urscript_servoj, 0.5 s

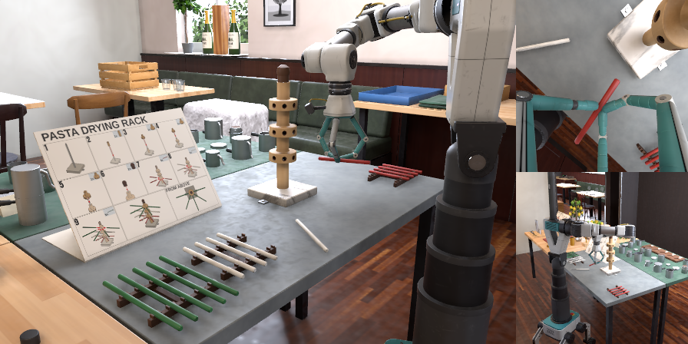R joints 89 61 -109 132 -104 75 -11, 299 -187 110, -3 1 -100, -11 -99 -1, 5, tips 0 -13 166, 4 4 167, -5 4 166. Torso joints 368. Base. Camera 172 1029 470, 27 -92 -29, -96 -28 -1
servoj([1.5596, 1.0631, -1.9032, 2.3059, -1.8082, 1.3172, -0.1911])
rq_move(248)
set_thumb([0.000, -0.013, 0.166])
set_index([0.004, 0.004, 0.167])
set_middle([-0.005, 0.004, 0.166])
set_torso([0.368])
set_base([0.000, 0.000, 0.0000])

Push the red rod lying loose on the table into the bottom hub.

servoj([1.6148, 0.7561, -1.8103, 1.8763, -1.4969, 1.3552, -1.0710])
rq_move(255)
set_thumb([0.000, -0.007, 0.163])
set_index([-0.004, -0.002, 0.161])
set_middle([0.001, 0.000, 0.161])
set_base([0.000, 0.000, 0.0004])
